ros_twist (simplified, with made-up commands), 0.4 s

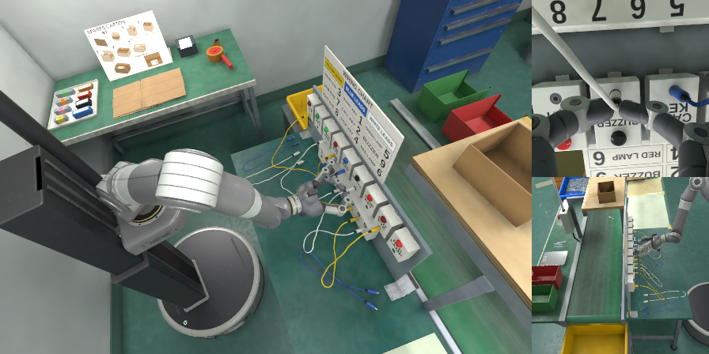R 650 -253 969, 97 -14 -20, 17 98 11, 4, tips 0 -19 160, 30 94 176, 0 9 162, -30 107 171. Base. Camera 286 -576 1781, 17 53 -83, 87 -48 -13

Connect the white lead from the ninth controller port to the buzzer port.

twist: {linear: {x: 0.019, y: -0.003, z: -0.001}, angular: {x: 0.00, y: 0.00, z: 0.00}}
gripper: {position: 0.000}
thumb: {thumb_x: 0.000, thumb_y: 0.000, thumb_z: 0.000}
index: {index_x: 0.000, index_y: 0.000, index_z: 0.000}
middle: {middle_x: 0.000, middle_y: 0.000, middle_z: 0.000}
ring: {ring_x: 0.000, ring_y: 0.000, ring_z: 0.000}
cmd_vel: {linear: {x: 0.000, y: 0.000}, angular: {z: 0.000}}
